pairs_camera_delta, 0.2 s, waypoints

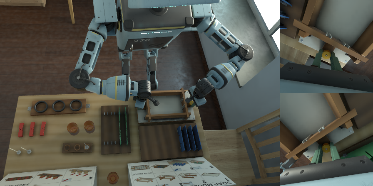R 0 74 1174, -10 45 89, -26 85 -46, 24. L 312 61 1216, -10 45 89, -35 -85 39, 26. Base. Camera 1914, 11 -45 -88

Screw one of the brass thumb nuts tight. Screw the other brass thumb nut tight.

R: position x=-1 y=+0 z=-2 rotation rx=-3.0 ry=+12.5 rz=+24.3 grip=-24 | L: position x=+1 y=+0 z=+1 rotation rx=-2.6 ry=+12.2 rz=+24.5 grip=-26 | base forward=+0 left=+0 turn_left=+0.0
